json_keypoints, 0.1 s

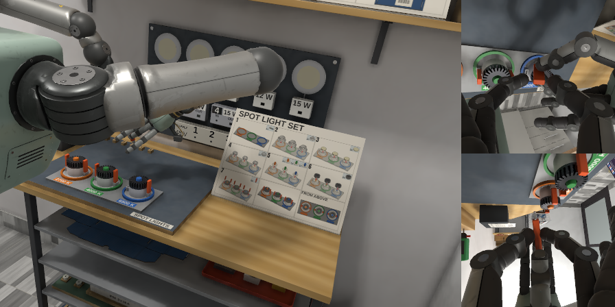R 501 -49 177, -21 73 -65, -96 -27 0, 4, tips 0 -13 144, 23 84 142, 0 9 146, -23 84 142. L 496 -28 196, 3 -42 -91, 18 -89 42, 22, tips 0 21 145, 23 -101 130, 0 -19 147, -23 -103 129. Base. Camera -389 -651 626, 87 27 -41, 35 -93 13
{"right": {"points": [525.7, -137.2, 254.1, 512.3, -45.9, 176.5, 489.3, -52.3, 176.5], "thumb": [0.0, -12.6, 144.4], "index": [23.0, 83.6, 142.3], "middle": [0.0, 8.9, 146.3], "ring": [-23.0, 84.0, 142.1]}, "left": {"points": [492.3, 23.1, 304.4, 500.2, -46.2, 204.6, 492.7, -9.2, 187.0], "thumb": [0.0, 20.5, 144.8], "index": [23.0, -101.2, 130.5], "middle": [0.0, -18.9, 146.5], "ring": [-23.0, -102.8, 128.8]}, "base": [0.0, 0.0, 0.000]}

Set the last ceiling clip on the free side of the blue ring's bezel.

{"right": {"points": [525.6, -137.1, 254.0, 510.4, -46.3, 176.5, 491.1, -51.7, 176.5], "thumb": [0.0, -8.9, 143.3], "index": [23.0, 83.4, 142.5], "middle": [0.0, 2.0, 144.2], "ring": [-23.0, 83.6, 142.3]}, "left": {"points": [492.4, 22.7, 303.6, 499.4, -42.5, 201.8, 493.6, -13.7, 188.1], "thumb": [0.0, 15.8, 144.8], "index": [23.0, -102.7, 129.9], "middle": [0.0, -14.3, 146.5], "ring": [-23.0, -103.1, 129.4]}, "base": [0.0, -0.1, 0.000]}
